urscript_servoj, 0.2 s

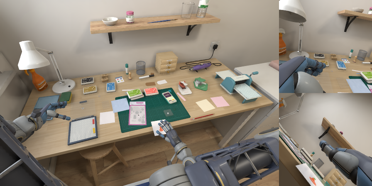R joints 88 78 22 142 -79 -69 -40, 512 -259 761, 76 16 -63, 62 13 78, 14, tips 58 73 73, 25 97 99, 5 102 105, -16 97 100. L joints 32 21 -5 133 97 61 -83, 618 202 971, 22 -82 -53, -97 -25 -1, 81, tips 13 10 103, 18 -89 104, 3 -89 105, -11 -90 102. Torso joints 468. Camera 142 -21 1464, 70 -18 -69, -25 -97 0
servoj([1.5376, 1.3550, 0.3861, 2.4723, -1.3756, -1.1994, -0.6921]) # right
rq_move(212) # right
set_thumb([0.058, 0.073, 0.073]) # right
set_index([0.025, 0.097, 0.099]) # right
set_middle([0.005, 0.102, 0.105]) # right
set_ring([-0.016, 0.097, 0.100]) # right
servoj([0.5623, 0.3721, -0.0857, 2.3224, 1.6973, 1.0702, -1.4441]) # left
rq_move(0) # left
set_thumb([0.013, 0.010, 0.103]) # left
set_index([0.018, -0.089, 0.104]) # left
set_middle([0.003, -0.089, 0.105]) # left
set_ring([-0.011, -0.090, 0.102]) # left
set_torso([0.468])

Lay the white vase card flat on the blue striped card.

servoj([1.5921, 1.5077, 0.3352, 2.3527, -1.6205, -1.3061, -0.6591]) # right
rq_move(213) # right
set_index([0.026, 0.096, 0.099]) # right
set_middle([0.004, 0.101, 0.106]) # right
servoj([0.5621, 0.3722, -0.0856, 2.3228, 1.6985, 1.0700, -1.4450]) # left
